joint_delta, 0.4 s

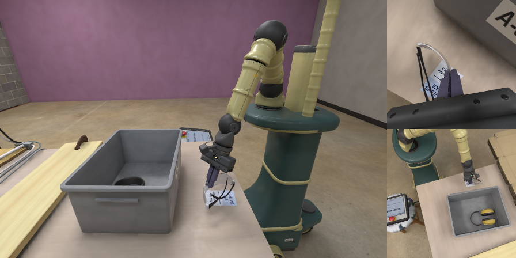R joints -63 52 -15 108 -133 -4 -37, 422 410 63, 31 17 -94, 71 -70 11, 3. Torso joints 678. Camera 497 951 503, -3 -92 -39, -100 4 -1

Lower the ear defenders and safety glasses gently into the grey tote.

R442404372490423357547497
